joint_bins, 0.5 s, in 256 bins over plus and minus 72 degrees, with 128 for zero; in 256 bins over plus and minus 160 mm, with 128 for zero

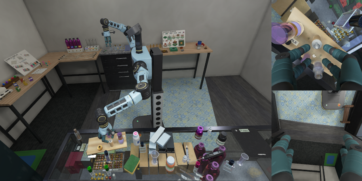R joints 169 57 -131 97 -49 115 125, 352 -316 1337, 0 0 -100, 0 100 0, 112, tips 19 -66 131, 19 66 131, -19 66 131, -19 -66 131. L joints 42 93 -52 73 -85 81 24, 365 639 989, 0 0 -100, 73 68 0, 27, tips 19 22 130, 19 -22 130, -19 -21 130, -19 21 130. Torso joints 761. Base. Camera 161 1226 1786, -3 -81 -59, -99 9 -8

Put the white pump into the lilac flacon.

128 128 128 128 128 128 128 255 128 128 128 128 128 128 128 128 128 128 128 128 127 128 128 128 128 127 128 55 128 129 129 128 127 130 128 126 130 128 131 130 128 128 128 128
